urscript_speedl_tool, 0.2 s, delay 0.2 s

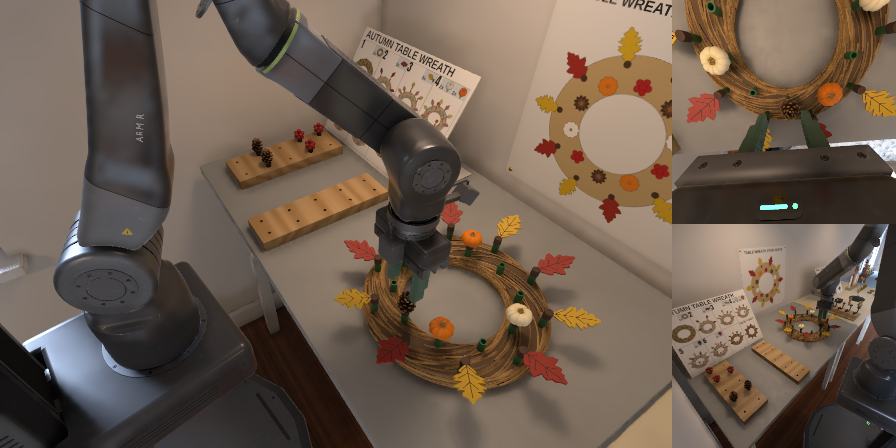R 92 496 405, 0 100 0, 52 0 -86, 46. Base. Camera 618, -2 67 74, 100 3 0

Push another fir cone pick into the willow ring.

speedl(in_tool([0.000, -0.240, -0.006, 0.00, 0.00, 0.00]), a=5)
rq_move(149)
set_base([0.000, 0.000, 0.00])
